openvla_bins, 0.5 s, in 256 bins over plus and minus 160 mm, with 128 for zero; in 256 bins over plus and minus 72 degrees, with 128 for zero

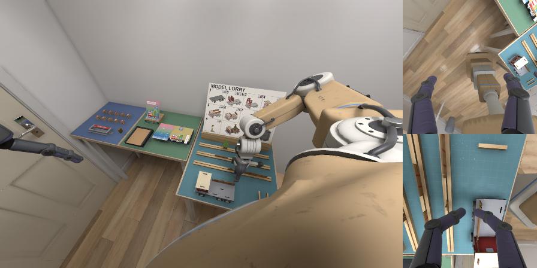R 168 200 658, -1 68 73, -23 71 -67, 15, tips 0 -16 146, 0 15 146. L -344 87 273, 0 67 74, 81 -44 39, 126, tips 0 75 146, 0 -74 147. Base. Head -36 48. Camera 1568, 0 -67 -75

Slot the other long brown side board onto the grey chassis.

210 118 149 129 129 129 31 128 128 128 128 128 128 128 128 128 128 128 128 255 128 128 128 128 128 128 128 128 128 128 128
